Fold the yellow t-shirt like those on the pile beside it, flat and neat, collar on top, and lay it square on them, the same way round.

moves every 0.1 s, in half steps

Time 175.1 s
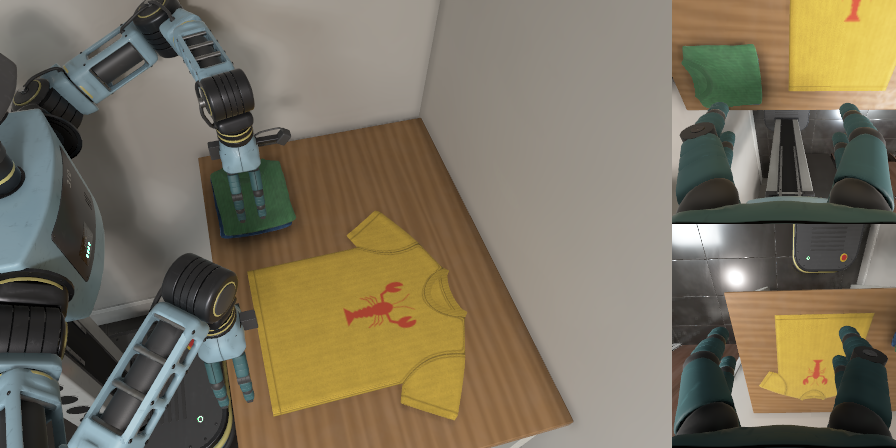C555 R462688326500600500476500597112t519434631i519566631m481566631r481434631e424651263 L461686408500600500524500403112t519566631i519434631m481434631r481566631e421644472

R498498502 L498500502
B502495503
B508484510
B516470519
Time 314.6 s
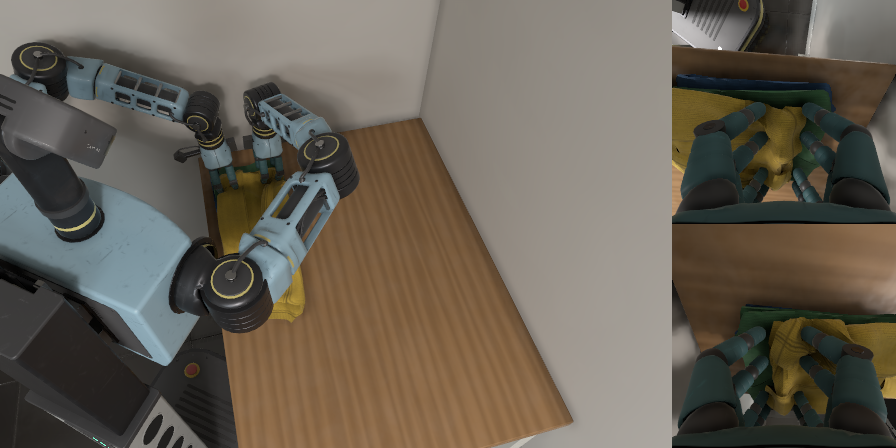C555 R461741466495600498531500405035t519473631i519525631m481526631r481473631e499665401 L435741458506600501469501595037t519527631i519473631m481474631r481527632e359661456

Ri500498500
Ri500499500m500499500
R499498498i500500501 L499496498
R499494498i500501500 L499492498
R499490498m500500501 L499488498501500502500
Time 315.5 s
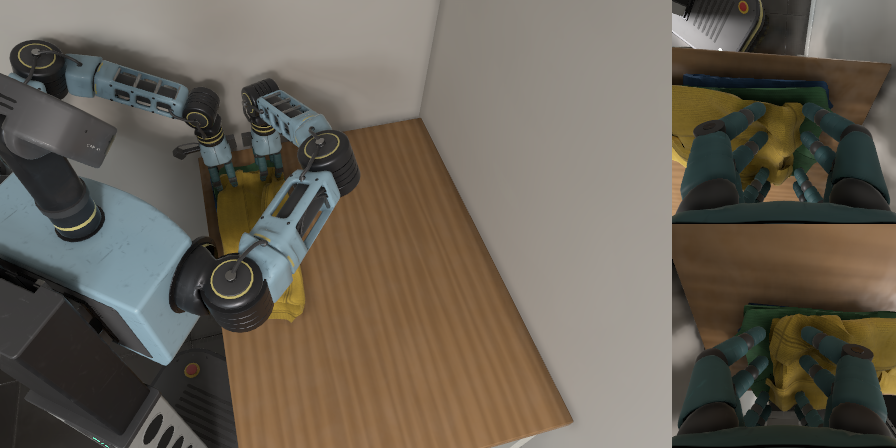C555 R461738466496600499530500405036t519473631i519525631m481526631r481473631e499664401 L435738458505600501469500595037t519527631i519473631m481474631r481527632e359660456

R501480497500502500500e496486502 L501480497500502500500
R500482496 L500480496
R500484496501502497500 L500482496499504503500
R502486495 L500486496
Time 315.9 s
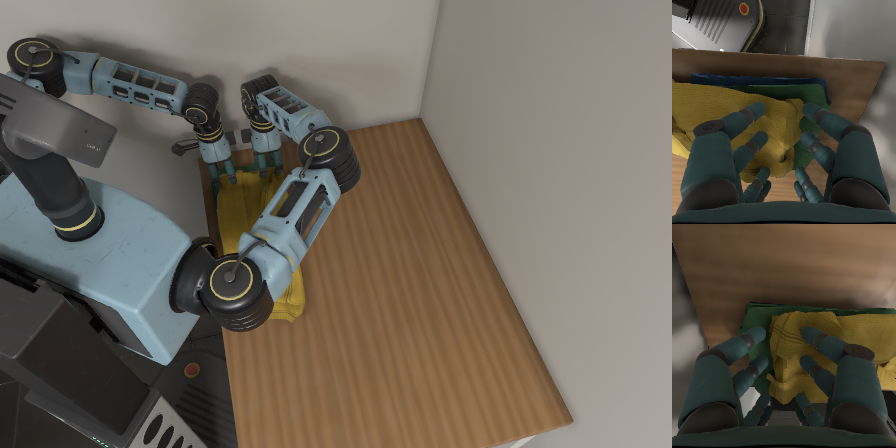C555 R461735465496600499529500404037t519473631i519526631m481526631r481473631e500661401 L435735458504600501471500596038t519527631i519473631m481474631r481527632e359658456

R502488495499504498500 L500490496
R503492489 L502492490
R506494481500502500500 L504494482
R507496474 L506496477
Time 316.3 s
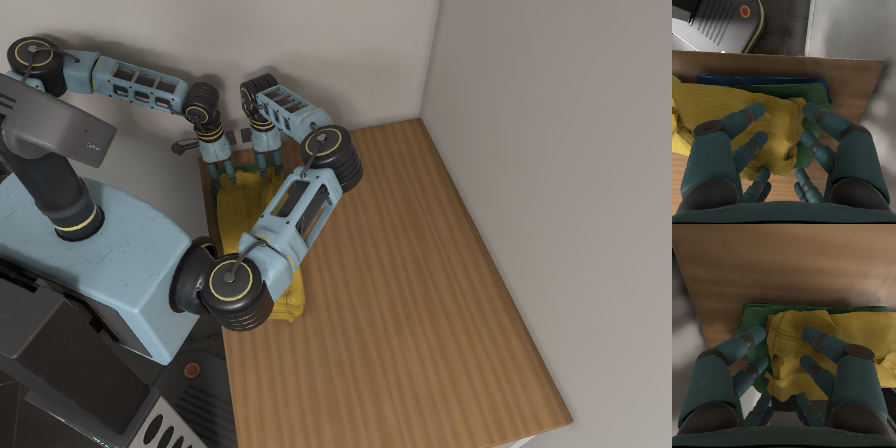C555 R461734464497600499528500404037t519473631i519526631m481526631r481473631e500660400 L435734456504600501471500596038t519527631i519473631m481474631r481527632e360658456

R508496469 L508496473
R509498470 L507498474e512490498
R508498476 L505498479e512490498
L502500487e506494499
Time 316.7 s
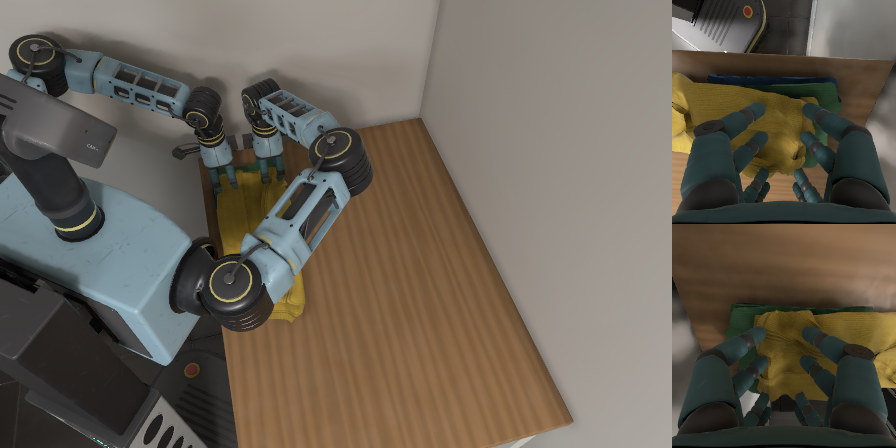C555 R463733460497600499528500404037t519473631i519526631m481526631r481473631e504659398 L436733453503600501471500596038t519527631i519473631m481474631r481527632e361656455

R501502493 L501502493e504502500
R500506496 L501504497
R499508498 L499508498
R499510498 L499510498
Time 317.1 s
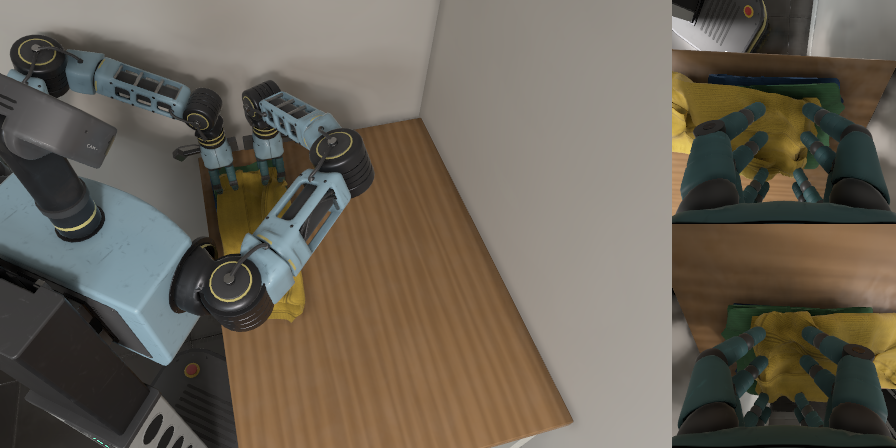C555 R463734459497600499528500404037t519473631i519526631m481526631r481473631e505659397 L437734453504600501471500596038t519527631i519473631m481474631r481527632e362656455

R499512498 L499512498
R499514498 L500514500
R498514501 L498516501
R498516501 L498516501
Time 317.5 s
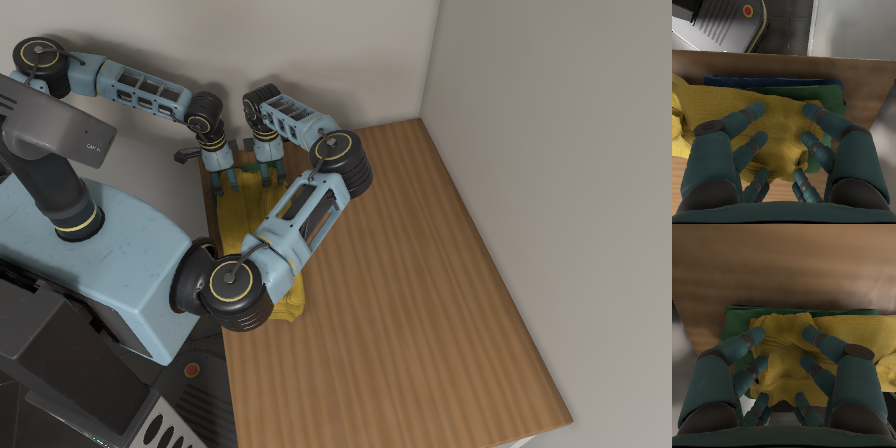C555 R463737460497600499528500404037t519473631i519526631m481526631r481473631e504660398 L437737453503600501471500596038t519527631i519473631m481474631r481527632e362658455

R498516501 L498516501
R498516501 L498516501
R499514503 L498514501
R499514503 L498514501
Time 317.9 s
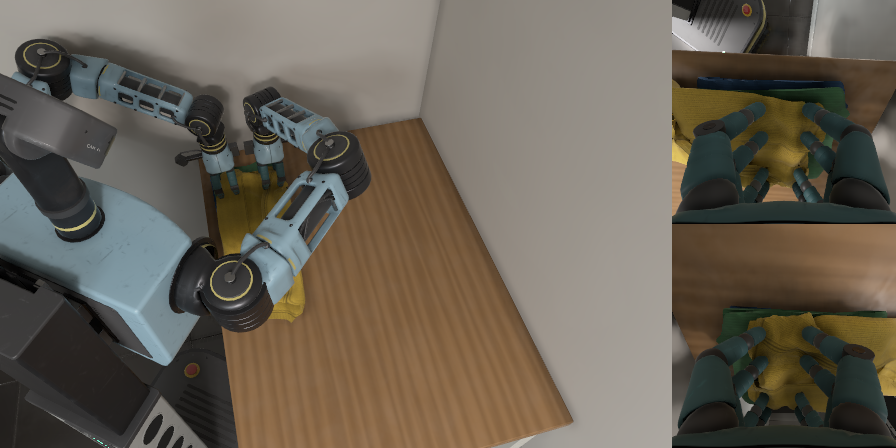C555 R463739460497600499528500404037t519473631i519526631m481526631r481473631e504662399 L436739453504600501471500596038t519527631i519473631m481474631r481527632e362659456

R499512503 L499514503r500499499
R498510501 L499512503
hold
Rm500501500 Li500501500
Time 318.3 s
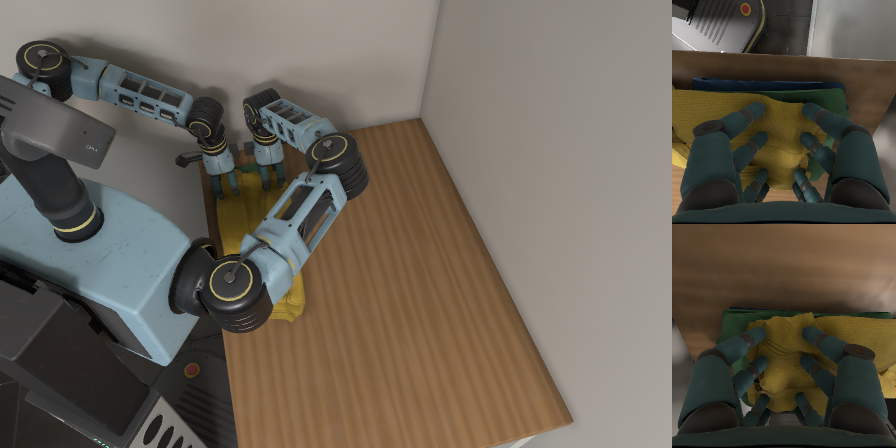C555 R462740460497600499528500404037t519474631i519526631m481526631r481474631e503663399 L436740454504600501472500596038t519527631i519473631m481474631r481526630e362660456

Ri500500501
Lr500500501
Lm500499500
Rt500499501
R499500498 L500500500
R499494498 L499494498i500502500r500500501
R499488498t499500500 L499486498t500500501
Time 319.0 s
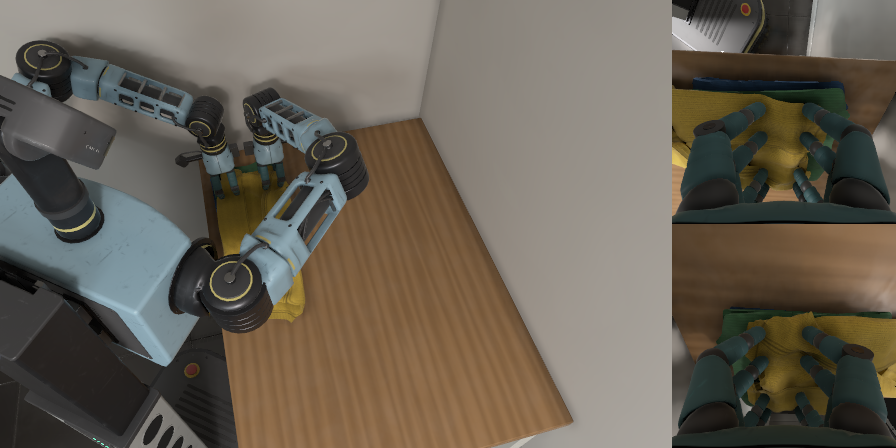C555 R462740461497600499528500404038t519473632i519527631m481527631r481474631e503662399 L436740454504600501472500596037t519527631i519473631m481473631r481526631e362660456

R501482497 L499480498
R501474497 L498474496
R500470496 L499470494i500499500
R500466496t501500500 L499468494t500500499i500499500
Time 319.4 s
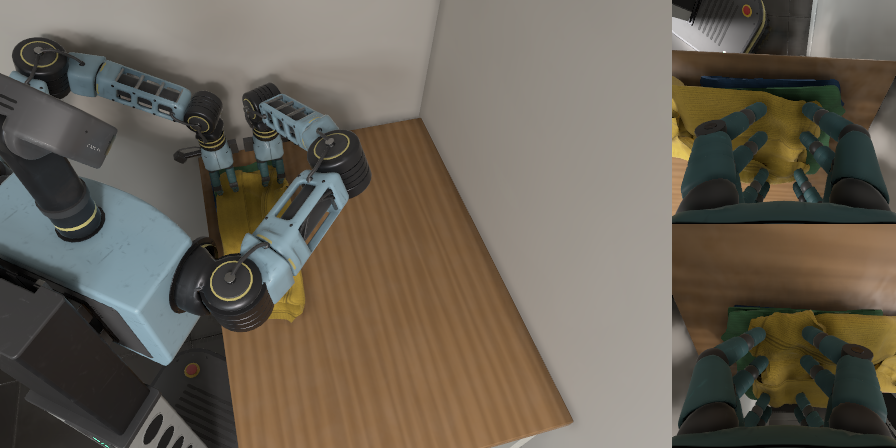C555 R463736460497600499528500404037t518473631i519527632m481527631r481474631e504661398 L436736453504600501471500596036t519527632i519474631m481473631r481527631e361658456

R499464494 L500464496
R501462493500496500500 L499462494
R502462490500492500500 L499462489
R503460485500486500500 L498462483
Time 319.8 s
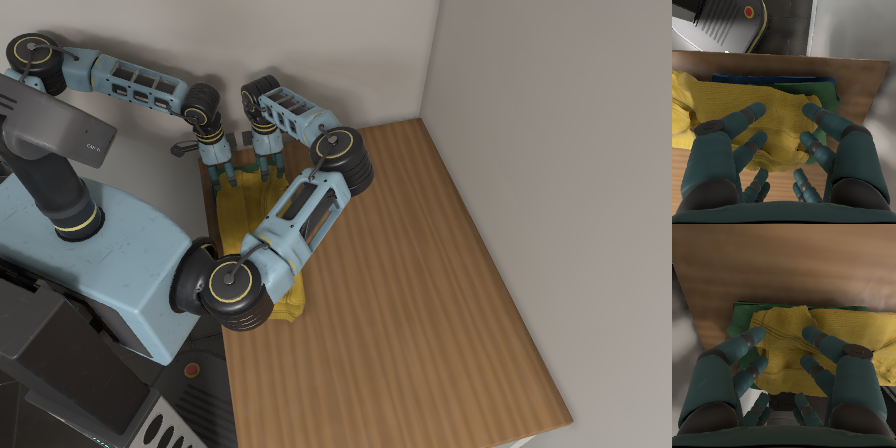C555 R463730460497600499530500405037t519473631i519527632m481527631r481474631e505658397 L436730453504600501471500596037t519527631i519474631m481473631r481527632e360655455

R502460478500484500500 L497460477
R506460472500482500500 L496460471
R506462468500482500500 L495460464
R506462465500482500500 L493462461
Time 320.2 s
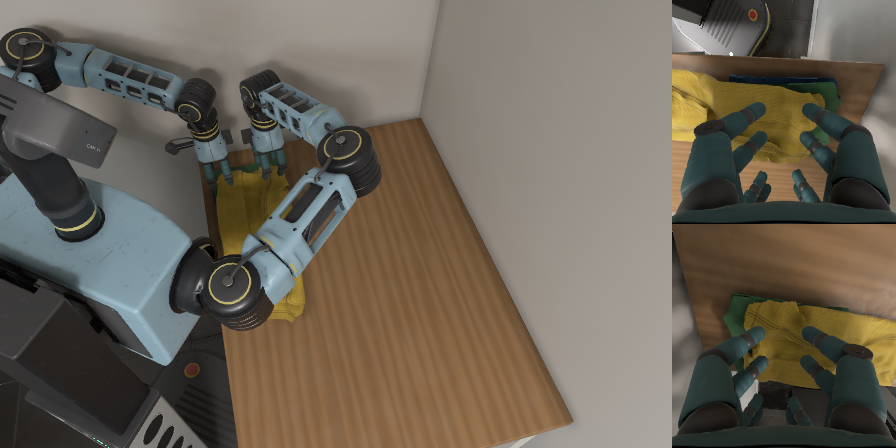C555 R464724456497600499540501408037t519473631i519527632m481527631r481474631e508655395 L436724448504600501471500596037t519527631i519473631m481473631r481527632e359652455

R506464465500484500500 L494464458
R508468464500486500500 L495468460
R506470465500486500500 L495472460
R506474468500488500500 L495476464
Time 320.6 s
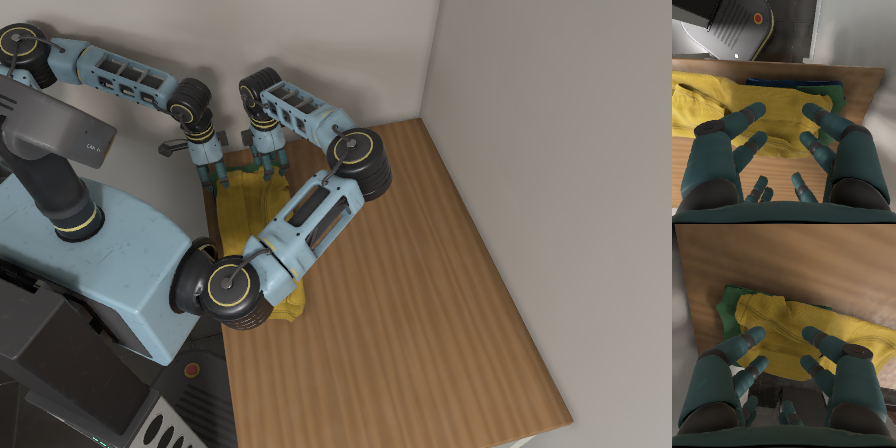C555 R465719450497600499547501412037t519473631i519527632m481527631r481474631e512652391 L435719442504600501471500596037t519527631i519473631m481473631r481527632e359649454

R505478470500490500500 L495478469
R503484480 L495484478
hold
hold
